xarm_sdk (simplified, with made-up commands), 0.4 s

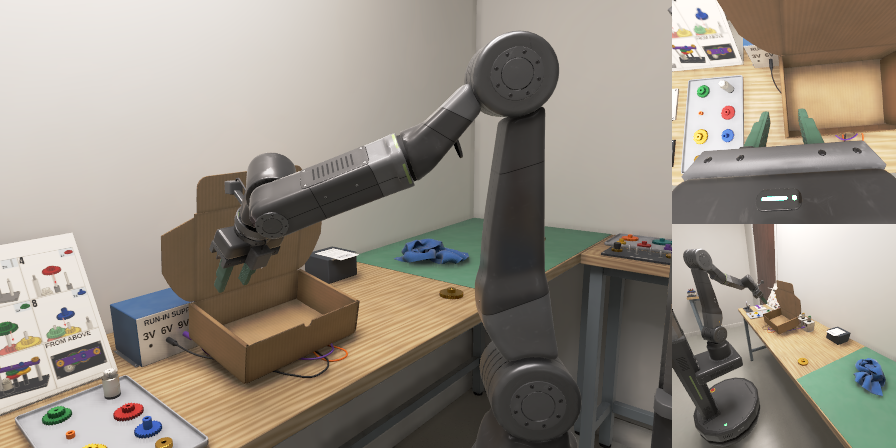R 540 112 202, 58 -10 -81, -17 -99 0, 40. Base. Camera -119 701 476, 58 -79 -20, -81 -58 -4
arm.set_servo_cartesian([540.3, 112.0, 201.7, 180.0, -36.0, -9.5])
arm.set_gripper_position(312)
base.move(0.0, 0.0, 0.0)

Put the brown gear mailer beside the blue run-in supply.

arm.set_servo_cartesian([525.4, 114.1, 218.3, 179.7, -34.7, -9.3])
base.move(-0.1, 0.0, 0.0)
